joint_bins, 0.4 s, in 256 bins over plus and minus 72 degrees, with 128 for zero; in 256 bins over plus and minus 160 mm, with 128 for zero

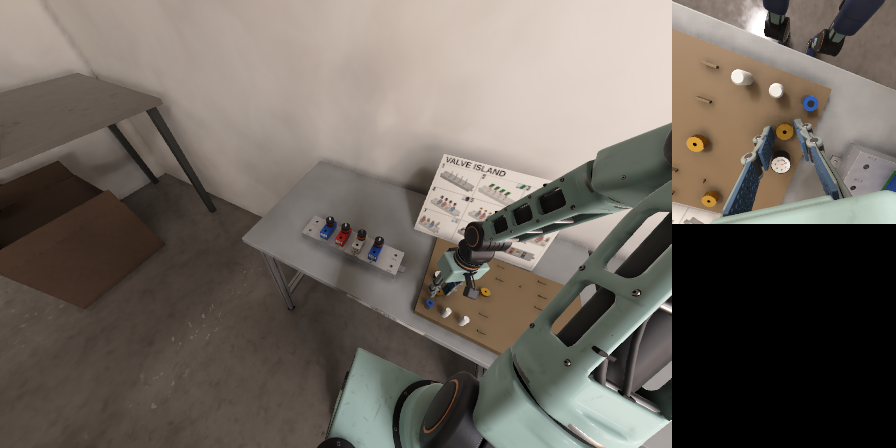R joints 20 33 20 131 -30 21 -5, 387 -16 26, 0 0 -100, -50 87 0, 37. Torso joints 436. Base. Head 24 50. Camera -9 166 694, 59 26 -77, 40 -92 0

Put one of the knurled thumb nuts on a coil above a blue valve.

128 128 128 128 128 128 128 31 128 128 128 128 128 128
